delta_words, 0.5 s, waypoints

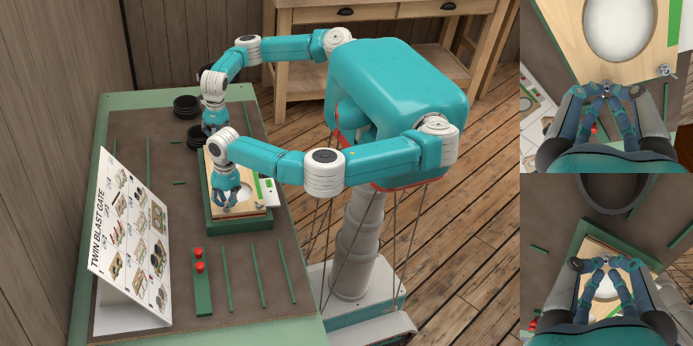R -123 1014 1312, 0 100 1, 99 0 -11, 13, tips 0 -14 123, 13 0 124, 0 13 123, -13 0 123. L -75 1013 1013, 1 100 1, 79 -1 61, 14, tips 0 14 123, 13 0 123, 0 -14 123, -13 0 123. Base. Camera 1135, 1 67 75, 100 -2 0

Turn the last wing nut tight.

R right 0 ccw 62 tipright 1 close 1t500500500i500500500m500501500r501500500 L right 0 ccw 62 close 1t500500500i499500500m500501500r499500501
